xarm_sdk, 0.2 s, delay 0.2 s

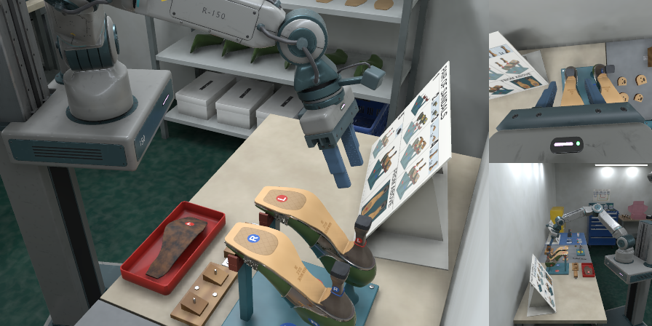R 615 -338 300, 36 -13 -92, -32 -95 0, 55. Camera 568 -1048 793, -14 81 -56, 99 14 -3
arm.set_servo_cartesian([615.4, -338.0, 300.3, 179.7, -22.7, -18.3])
arm.set_gripper_position(427)

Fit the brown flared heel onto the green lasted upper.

arm.set_servo_cartesian([598.6, -333.4, 352.4, 179.7, -23.6, -18.2])
